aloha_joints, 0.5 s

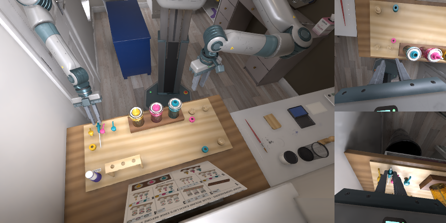R joints 59 66 -104 95 39 -24 -132, 588 -454 879, 49 13 -86, -26 97 0, 21. L joints 67 29 -81 119 71 -98 -65, 479 84 1069, -1 0 -100, 47 -88 -1, 37. Torso joints 929. Base. Camera 961 -115 1656, -49 6 -87, 2 100 5
[1.165, 0.504, -1.411, 2.084, 1.243, -1.706, -1.127, 0.29, 1.026, 1.145, -1.817, 1.651, 0.688, -0.417, -2.301, 0.16, 0.929, 0.000, 0.000, 0.000]

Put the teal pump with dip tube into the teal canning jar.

[1.165, 0.503, -1.411, 2.080, 1.244, -1.706, -1.130, 0.29, 0.986, 1.097, -1.807, 1.573, 0.660, -0.376, -2.277, 0.15, 0.929, 0.000, 0.000, 0.000]
